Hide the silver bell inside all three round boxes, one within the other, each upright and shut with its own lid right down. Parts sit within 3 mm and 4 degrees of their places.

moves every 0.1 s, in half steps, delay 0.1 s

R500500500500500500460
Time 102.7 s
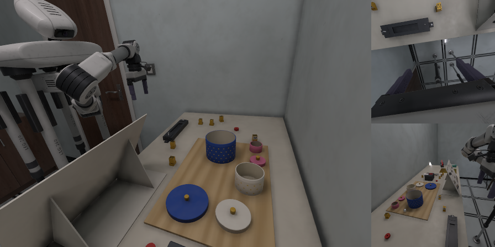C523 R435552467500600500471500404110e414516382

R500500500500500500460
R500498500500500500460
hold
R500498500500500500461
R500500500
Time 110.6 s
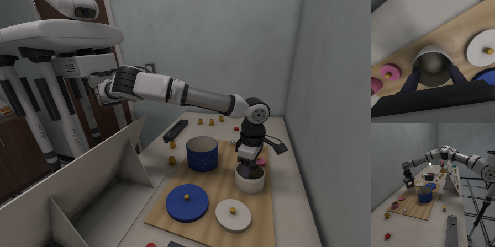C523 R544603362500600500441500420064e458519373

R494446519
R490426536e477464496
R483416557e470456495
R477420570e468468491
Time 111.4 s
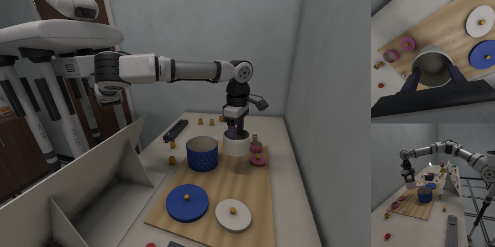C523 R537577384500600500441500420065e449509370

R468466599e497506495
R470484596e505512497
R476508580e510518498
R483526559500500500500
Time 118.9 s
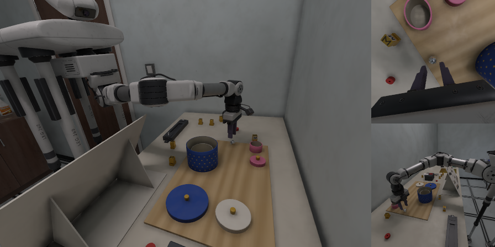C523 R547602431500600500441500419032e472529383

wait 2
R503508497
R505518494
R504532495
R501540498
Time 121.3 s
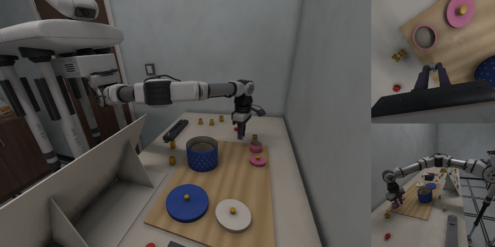C523 R559600423500600500441500419022e475531387

R563492457500500500500
R545512470
R524522484
R508520494
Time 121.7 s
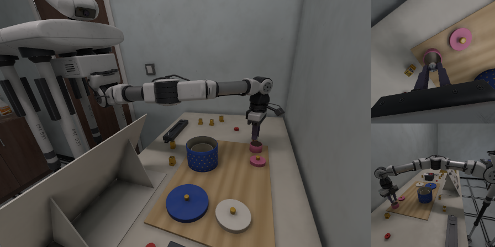C523 R570598415500600500441500419022e482533396

hold
hold
R500500500
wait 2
R501510498
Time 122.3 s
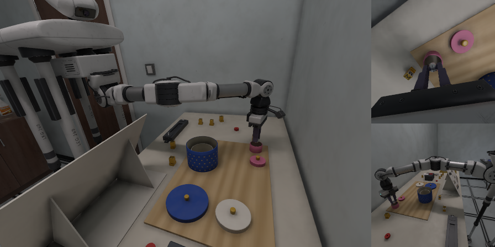C523 R571600415500600500441500419022e483534396

R503518497
R501526498
R502528501
R500526500
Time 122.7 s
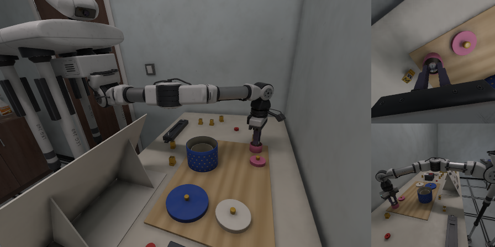C523 R571604414500600500441500419022e483536397

R500520500
R500510500
hold
hold
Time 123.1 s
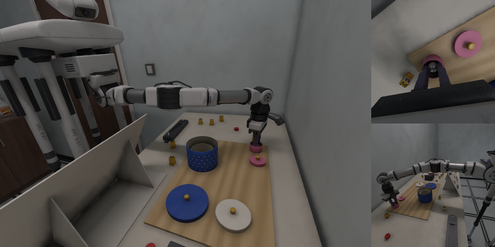C523 R571607414500600500441500419022e483538397

R500500500500500500510
R500500500500500500505
hold
hold
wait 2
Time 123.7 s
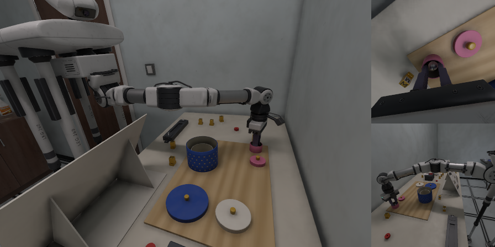C523 R571607414500600500441500419025e483538397

R500498500
R497492500
R491482498
R472468492
R454456486
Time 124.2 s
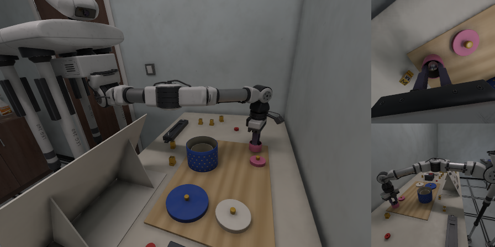C523 R570605414500600500441500419025e483537396

R431446482
R416440481
R405438479
R401440478
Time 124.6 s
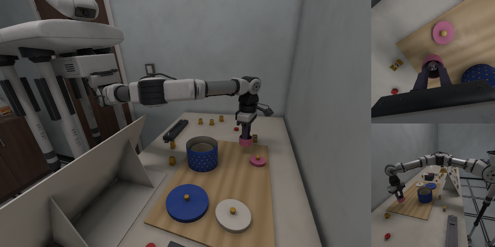C523 R555594410500600499441500419025e472529383

R397442475e409446440
R397446475
R395450475
R393456477500500500500
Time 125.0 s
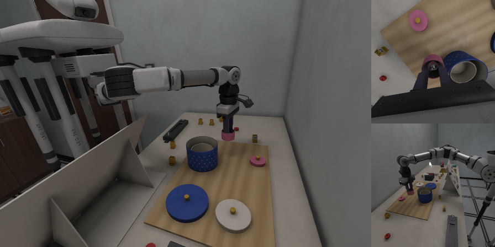C523 R534583406500600500441500420025e454518370

R397466475
R406480477
R425500483
R445516487
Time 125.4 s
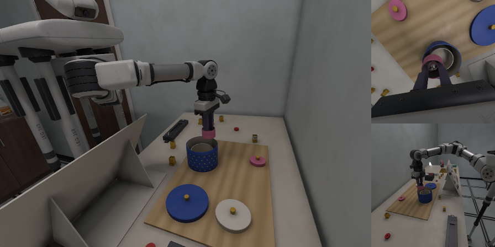C523 R514577401501600499441500420025e434512362

R470524492
R487522497
R497514500
hold
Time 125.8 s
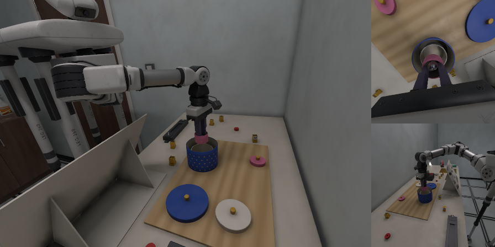C523 R508581399500600500441500420025e427513360

R500500500
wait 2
R500508500
R500520500
R500538500
